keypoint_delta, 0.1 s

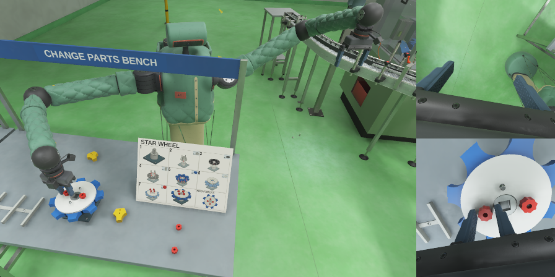R -574 856 615, 0 100 0, 99 0 -16, 33. L 669 456 1074, 0 100 0, -99 0 -14, 110. Base. Camera 970, 2 66 75, 100 -3 0

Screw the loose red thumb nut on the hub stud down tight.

R500499500536501503464501496 L500500500 B500500500
